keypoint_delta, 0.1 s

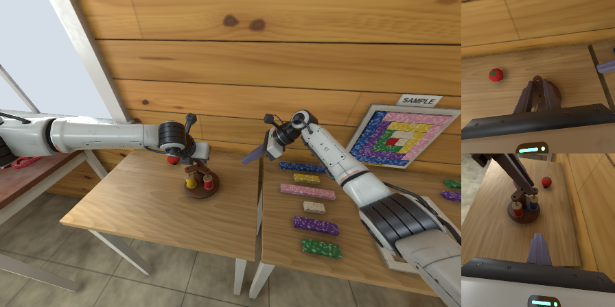R 60 428 465, -62 76 17, 26 0 96, 0. L -120 421 464, 7 81 58, 99 0 -13, 25. Base. Camera 547, 0 64 77, 100 0 0

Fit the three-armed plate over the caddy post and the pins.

R500500500 L500508500491500501509500499
